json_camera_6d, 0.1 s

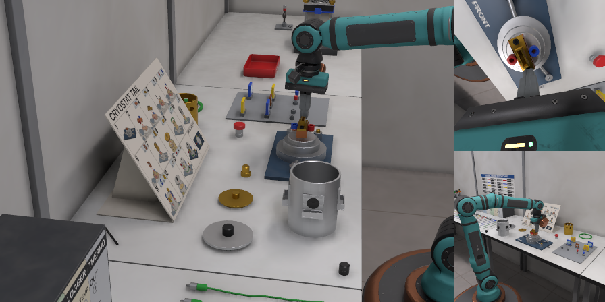R 217 -105 1854, -2 90 44, -95 -16 27, 0. Camera 827, 1 -90 -44
{"arm": {"position": [0.217, -0.105, 1.854], "rotation": [-0.314, 0.407, -0.858, -0.949, -0.157, 0.273], "gripper": 0.000}}

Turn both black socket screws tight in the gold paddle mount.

{"arm": {"position": [0.221, -0.086, 1.861], "rotation": [-0.705, 0.304, -0.641, -0.709, -0.311, 0.633], "gripper": 0.000}}
